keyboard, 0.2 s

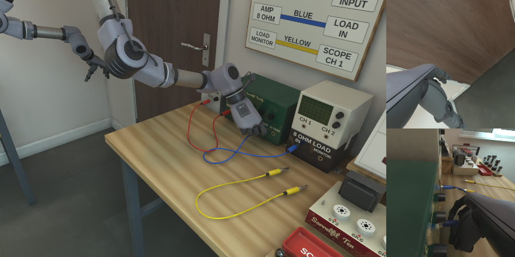R 237 510 790, 39 88 28, 31 16 -94, 0, tips 9 39 107, 22 57 110, 5 45 63, -12 42 56, -28 40 51. L -477 567 1355, -30 94 16, -68 -9 -73, 96, tips 15 12 123, 26 -105 124, 5 -106 125, -16 -106 122, -40 -102 103. Base. Camera 542, 2 54 84, 100 -3 0

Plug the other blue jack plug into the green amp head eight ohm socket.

R> z4 thumb -4 -28 13 index 2 29 15 middle 0 0 6 ring 0 0 5 little 1 -1 4
